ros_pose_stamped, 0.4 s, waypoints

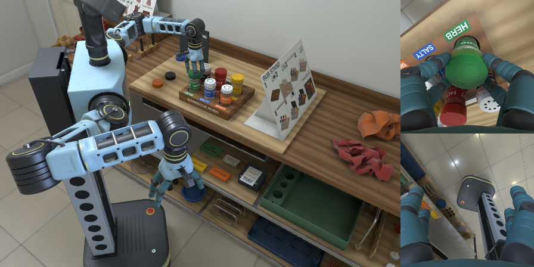R 242 -421 253, 0 0 -100, -95 -31 0, 112, tips 19 -66 131, 19 66 131, -19 66 131, -19 -66 131. L 419 318 152, 0 0 -100, -25 97 0, 39, tips 19 27 130, 19 -28 131, -19 -28 131, -19 27 131. Base. Camera 190 -976 966, 15 72 -67, 98 -18 2
right_pose: {position: {x: 0.2420, y: -0.4209, z: 0.2531}, orientation: {x: -0.810, y: 0.586, z: 0.000, w: 0.001}}
right_gripper: {position: 0.1117}
right_thumb: {thumb_x: 0.0186, thumb_y: -0.0659, thumb_z: 0.1311}
right_index: {index_x: 0.0186, index_y: 0.0659, index_z: 0.1311}
right_middle: {middle_x: -0.0186, middle_y: 0.0658, middle_z: 0.1312}
right_ring: {ring_x: -0.0186, ring_y: -0.0658, ring_z: 0.1312}
left_pose: {position: {x: 0.4189, y: 0.3177, z: 0.1522}, orientation: {x: 0.126, y: -0.992, z: -0.001, w: 0.001}}
left_gripper: {position: 0.0388}
left_thumb: {thumb_x: 0.0190, thumb_y: 0.0266, thumb_z: 0.1298}
left_index: {index_x: 0.0186, index_y: -0.0284, index_z: 0.1306}
left_middle: {middle_x: -0.0186, middle_y: -0.0282, middle_z: 0.1308}
left_ring: {ring_x: -0.0186, ring_y: 0.0267, ring_z: 0.1306}
base: {forward: 0.0000, left: 0.0000, turn_left: 0.000}

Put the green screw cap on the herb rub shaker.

right_pose: {position: {x: 0.2419, y: -0.4209, z: 0.2531}, orientation: {x: -0.810, y: 0.586, z: 0.000, w: 0.001}}
right_thumb: {thumb_x: 0.0186, thumb_y: -0.0658, thumb_z: 0.1312}
right_index: {index_x: 0.0186, index_y: 0.0657, index_z: 0.1312}
right_middle: {middle_x: -0.0186, middle_y: 0.0657, middle_z: 0.1312}
right_ring: {ring_x: -0.0186, ring_y: -0.0657, ring_z: 0.1312}
left_pose: {position: {x: 0.4197, y: 0.3171, z: 0.1479}, orientation: {x: -0.175, y: -0.985, z: 0.001, w: -0.001}}
left_gripper: {position: 0.0240}
left_thumb: {thumb_x: 0.0178, thumb_y: 0.0010, thumb_z: 0.1206}
left_index: {index_x: 0.0216, index_y: 0.0146, index_z: 0.1076}
left_middle: {middle_x: -0.0156, middle_y: 0.0148, middle_z: 0.1078}
left_ring: {ring_x: -0.0156, ring_y: -0.0153, ring_z: 0.1086}
base: {forward: 0.0001, left: 0.0000, turn_left: 0.000}
